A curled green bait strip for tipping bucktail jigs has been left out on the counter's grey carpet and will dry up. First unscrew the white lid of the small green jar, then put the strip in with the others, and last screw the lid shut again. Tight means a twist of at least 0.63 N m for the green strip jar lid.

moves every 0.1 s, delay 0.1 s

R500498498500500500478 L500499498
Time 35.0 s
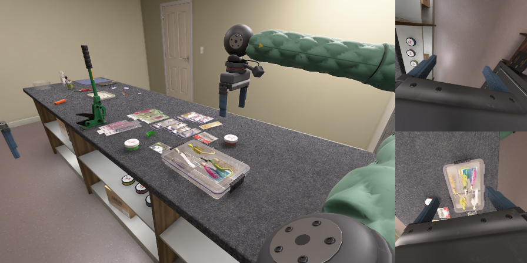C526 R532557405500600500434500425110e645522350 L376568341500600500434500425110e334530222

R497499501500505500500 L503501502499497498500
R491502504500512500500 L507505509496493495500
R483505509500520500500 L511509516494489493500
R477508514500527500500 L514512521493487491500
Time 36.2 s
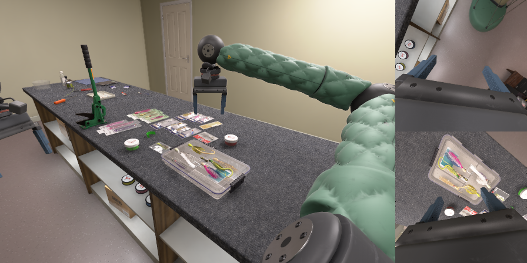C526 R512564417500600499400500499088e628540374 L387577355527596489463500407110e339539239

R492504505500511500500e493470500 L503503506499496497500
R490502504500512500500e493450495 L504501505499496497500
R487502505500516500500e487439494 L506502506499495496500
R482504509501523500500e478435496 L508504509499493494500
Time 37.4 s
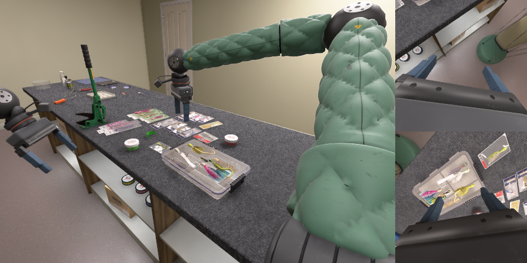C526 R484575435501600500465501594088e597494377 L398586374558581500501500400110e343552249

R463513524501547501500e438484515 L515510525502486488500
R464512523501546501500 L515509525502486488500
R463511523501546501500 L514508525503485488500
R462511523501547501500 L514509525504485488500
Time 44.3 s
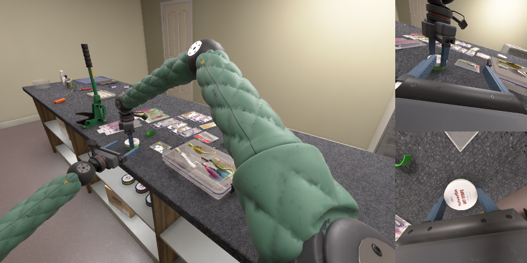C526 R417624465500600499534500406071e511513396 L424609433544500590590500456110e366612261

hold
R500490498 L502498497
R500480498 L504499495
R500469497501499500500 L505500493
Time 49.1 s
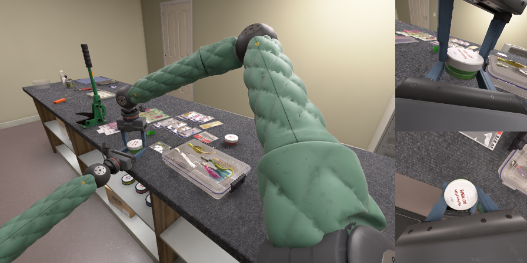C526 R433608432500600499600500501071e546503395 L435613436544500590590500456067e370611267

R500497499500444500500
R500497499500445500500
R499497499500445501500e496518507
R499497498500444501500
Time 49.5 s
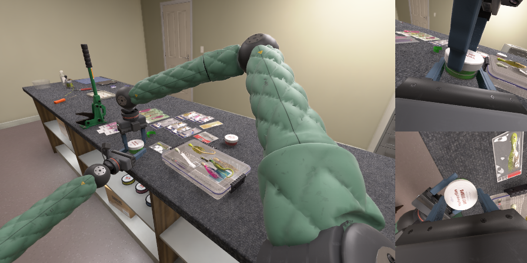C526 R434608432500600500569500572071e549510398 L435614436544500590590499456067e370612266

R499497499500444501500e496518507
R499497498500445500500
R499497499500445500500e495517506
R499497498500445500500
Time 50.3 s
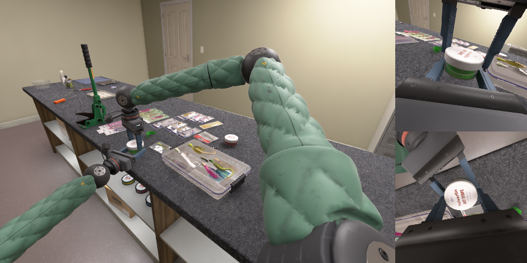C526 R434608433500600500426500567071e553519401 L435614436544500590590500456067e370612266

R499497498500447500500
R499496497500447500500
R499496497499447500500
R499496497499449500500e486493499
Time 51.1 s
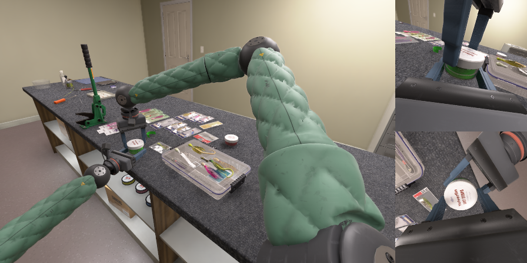C526 R433607432500600500419500441071e550511398 L435614436544500590590500456067e370612266

R501494499
R501492499
R500491498
R500492498
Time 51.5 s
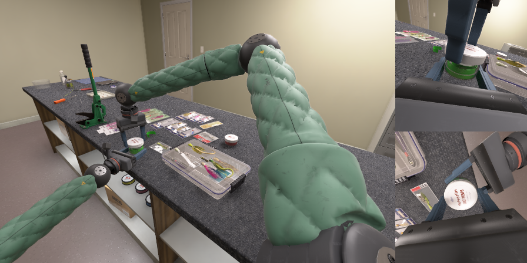C526 R433605433500600500424500435071e550510398 L436614436544501590590500456067e370612266

hold
hold
hold
hold
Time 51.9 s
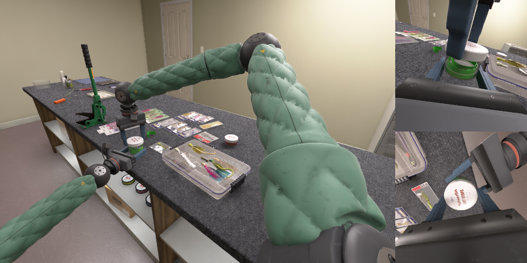C526 R433604433500600500424500435071e550509397 L435614436544501590590500456067e370612266

hold
R500497498
hold
hold
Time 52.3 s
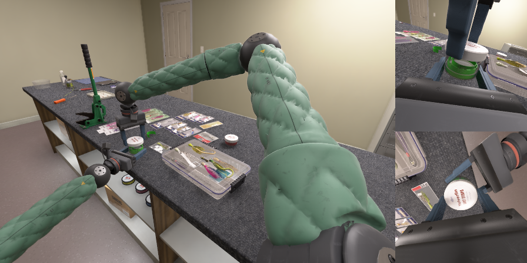C526 R433604432500600500424500435071e550509397 L435614436544501590590500456067e370612266

R499494502500502500500
R497489507500505500500
R494490515500513500500
R491494522500522500500
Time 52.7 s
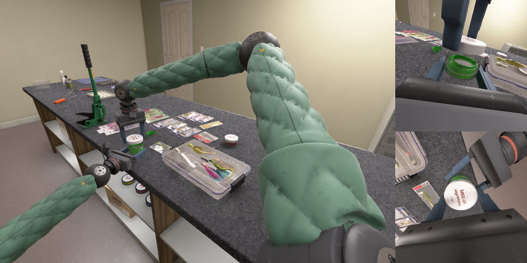C526 R432602435500600500421500439071e549508397 L435614436544501590590500456067e370612266

R487498532500532500500
R483499540501540500500e457508503
R482501544501545500500e451512504
R482505545501547500500e448515503
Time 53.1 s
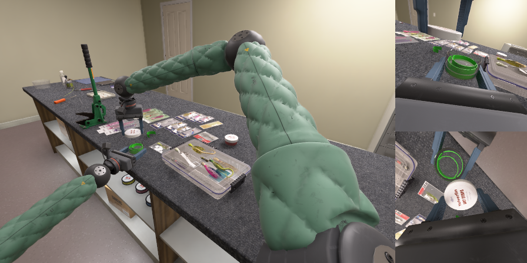C526 R426601450500600499401500484071e539507397 L435614436544501590590500456067e370612266

R484516539501547500500e449520503 L501496498
R489529528501545500500
R494536515501541500500
R498536505501536500500
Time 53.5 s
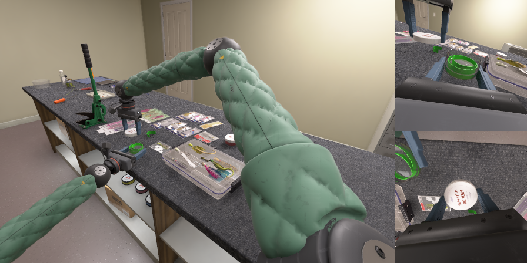C526 R420611465500600499413501549071e523512398 L436614436544500590590500456067e371611266

R500532500501531500500
R501526499500526501500
R500521498500517500500
R501518498500508500500
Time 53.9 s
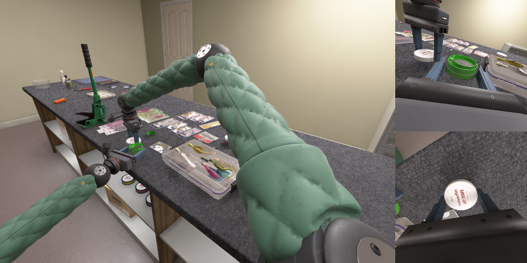C526 R420624466500600499441500581071e517516398 L436614436544500590590500456067e370611266

R500513498
R501509499501501500517
R501504499e485513501
Re486511500
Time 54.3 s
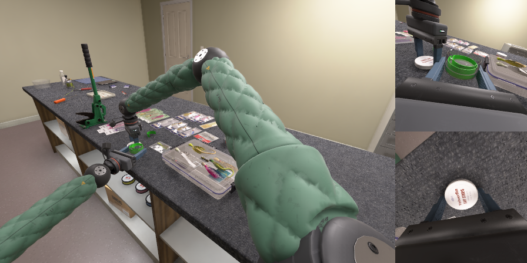C526 R420630466500600500444500583086e515518398 L436614436544501590590500456067e370611266

hold
hold
hold
R500489498
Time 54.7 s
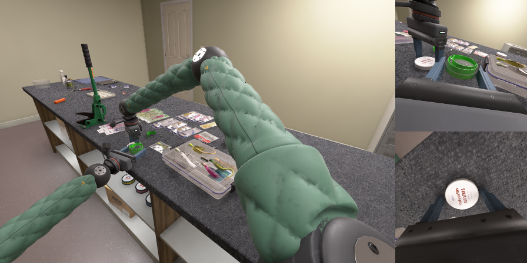C526 R420630466500600500444500583088e514518398 L436614436544501590590500456067e370611266

R500480498500501500500
R501476502501506502500
R503479506502512504480
R505484512502516505500
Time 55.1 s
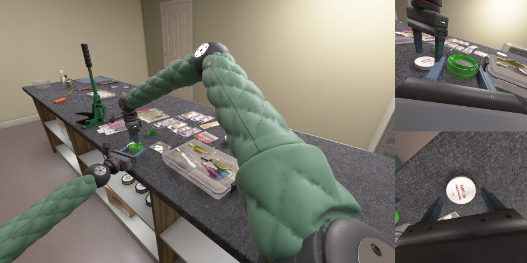C526 R420624467498600501449498586088e515515397 L436614436544500590590500456067e370611266

R506489516502517505500
R507494519502518505500
R507496519502518506500
R506496519502518506500
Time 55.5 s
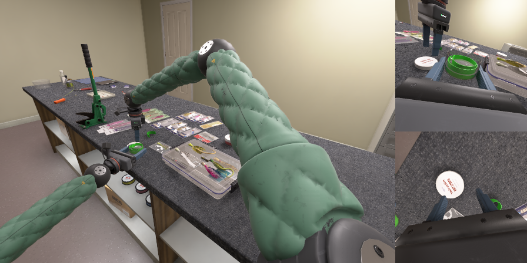C526 R423621474492600505473493596068e519513397 L436614436544501590590500456067e370611266

R507496519501518506500
R507497518501518506500
R508498519501518507500
R507497519500517507500
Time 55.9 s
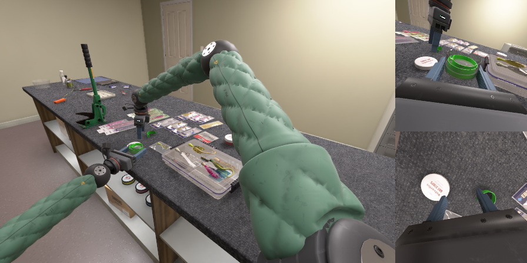C526 R425620483484598509499491600068e521514398 L436614436544501590590500456067e370611266

R507497520500517507500
R507498519500518507500
R507497518500518507500
R507497518499517508500
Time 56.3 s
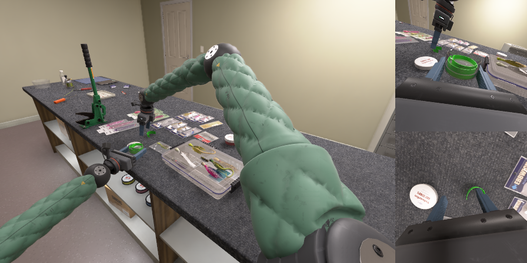C526 R428621492477596513526493596068e523516399 L436614436544501590590500456067e370611266

R507496518499516508500
R507497517499515507500
R505497513499512506500
R503497507499508504500
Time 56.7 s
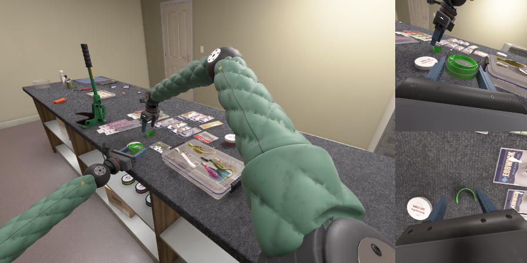C526 R431620499471594517547498588068e525518400 L435614436544501590590500456067e370611266

R502497502
hold
hold
hold
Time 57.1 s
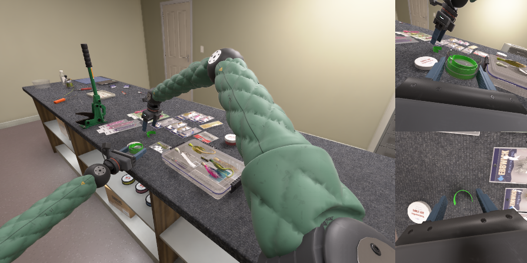C526 R431620501469593518551500586068e526519400 L435614436544501590590500456067e370611266

R500505498500501500500
R500512498500502500500
R499516498e478519502
R499514498e471512499
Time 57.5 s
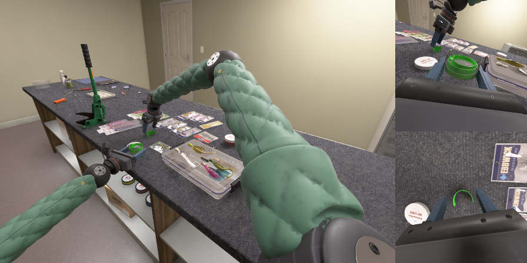C526 R431624501470593518553501585068e525520401 L435614436544501590590500456067e370611266

R499510497e470510498
R500506498e475513499
R501502498e481515501
Re486516502
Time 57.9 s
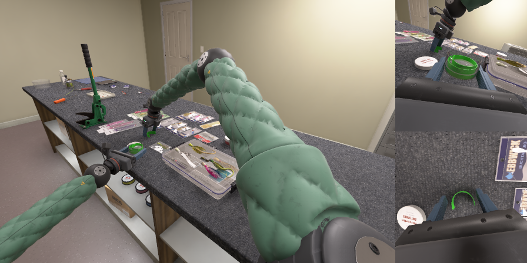C526 R431629501469593518553501585068e518519399 L436614436544500590590500456067e370611266

R501498499
R501498499501500500460
R501497498501500500460
R500497498500500500460
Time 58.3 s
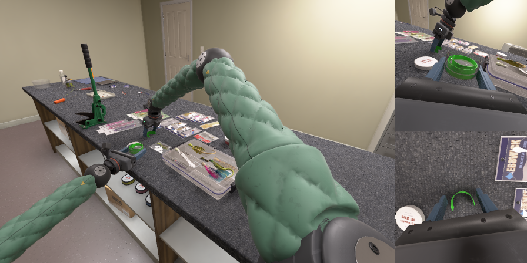C526 R431630501469593519553500585068e517519399 L436614436544501590590500456067e370611266

R500497498500500500460
R500498498500500500490
R501497498500500500490
R501497498500500500490
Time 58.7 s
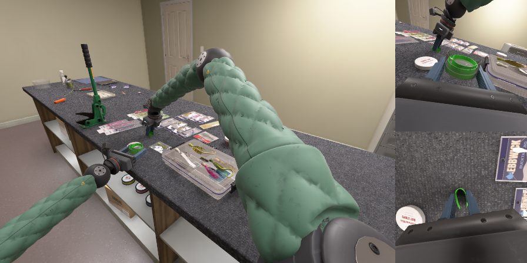C526 R431630501469593519553501585028e517519399 L436614436544501590590500456067e370612266

R501497498500500500490
R500497498500500500490
R500497498501500500493
R500497498501500500491
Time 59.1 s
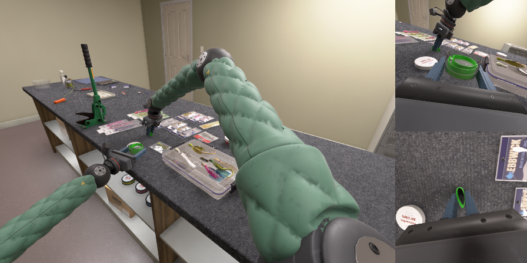C526 R431630501469593518553501585023e517519399 L436614436544501590590500456067e370612266

R500497498500500499483
hold
hold
hold
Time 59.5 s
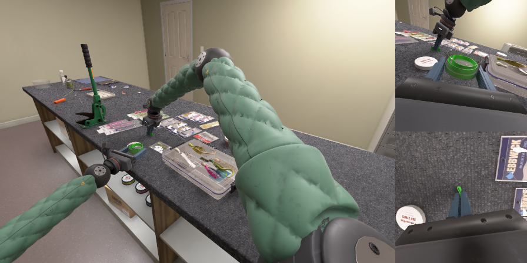C526 R431630501470594518553500585002e517519399 L436614436544501590590500456067e370612266

hold
hold
hold
R500488499
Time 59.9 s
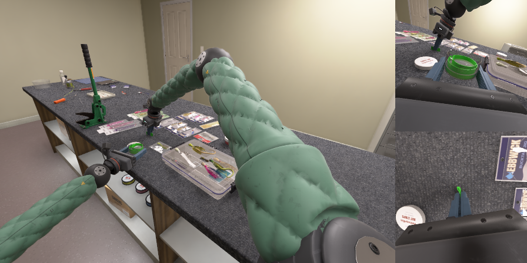C526 R431630501470594518553500585002e517519399 L436614436544501590590500456067e370612266

R500478499
R500467498
R501461497
R501452495
